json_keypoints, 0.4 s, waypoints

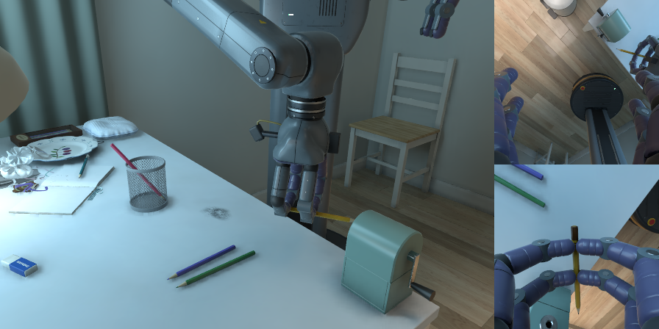R 620 -15 68, 0 0 -100, -97 24 0, 1, tips 22 -11 155, 22 9 155, -22 10 156, -22 -10 156. L 620 240 383, 0 0 -100, 0 -100 0, 151, tips 22 88 176, 22 -88 176, -22 -88 176, -22 88 176. Camera 1217 -35 402, -92 -11 -38, -13 99 1
{"right": {"points": [620.4, -15.7, 187.6, 630.2, -17.8, 67.5, 610.1, -12.8, 67.6], "thumb": [22.1, -10.8, 155.0], "index": [22.1, 9.1, 155.3], "middle": [-22.1, 9.6, 155.7], "ring": [-22.1, -10.4, 155.8]}, "left": {"points": [619.9, 239.5, 502.7, 619.9, 153.9, 382.7, 619.6, 325.2, 382.7], "thumb": [22.1, 87.6, 175.9], "index": [22.1, -87.6, 175.9], "middle": [-22.1, -87.6, 175.9], "ring": [-22.1, 87.7, 175.9]}}

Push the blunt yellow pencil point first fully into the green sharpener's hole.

{"right": {"points": [613.7, -12.5, 195.6, 622.4, -17.1, 75.6, 605.0, -7.2, 75.6], "thumb": [22.1, -7.9, 153.1], "index": [22.1, 3.2, 151.4], "middle": [-22.1, 2.7, 151.8], "ring": [-22.1, -2.4, 151.8]}}
